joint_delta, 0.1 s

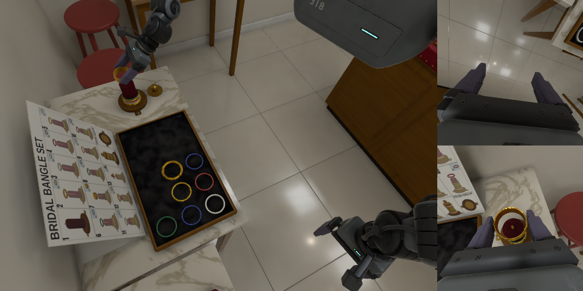R joints 26 89 -83 111 17 -35 -84, 420 -532 158, 72 -24 -65, -32 -95 0, 65. L joints 85 68 -100 121 -75 -10 -45, 376 326 228, 3 -4 -100, -12 -99 3, 94. Torso joints 635. Base. Camera 643 169 829, -37 -33 -87, -73 68 5

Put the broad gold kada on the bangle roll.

R487467492463523508489494 B500500500
